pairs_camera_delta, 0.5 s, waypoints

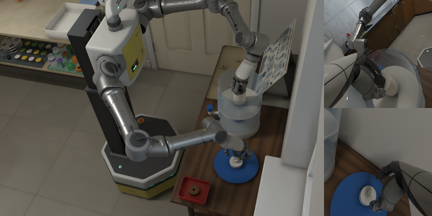R 347 216 1766, 15 63 76, 94 15 -31, 65, tips 12 10 134, 25 91 135, 7 92 136, -11 44 72. L 366 -98 1782, 13 62 77, 63 -65 41, 45, tips 14 -20 134, 25 -82 135, 7 -81 135, -11 -46 65. Base. Camera 2382, -13 -63 -76

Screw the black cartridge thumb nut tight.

R: position x=-1 y=+1 z=+0 rotation rx=+0.0 ry=+0.1 rz=+0.0 grip=+1 thumb thumb_x=+0 thumb_y=-1 thumb_z=+0 index index_x=+0 index_y=+0 index_z=+0 middle middle_x=+0 middle_y=+1 middle_z=+0 ring ring_x=+0 ring_y=+0 ring_z=+0 | L: position x=-1 y=+0 z=-2 rotation rx=-7.3 ry=-31.7 rz=-38.6 grip=-2 thumb thumb_x=+0 thumb_y=-1 thumb_z=+0 index index_x=+0 index_y=+1 index_z=+0 middle middle_x=+0 middle_y=+1 middle_z=+0 ring ring_x=+0 ring_y=+2 ring_z=+6 | base forward=+0 left=+0 turn_left=+0.0
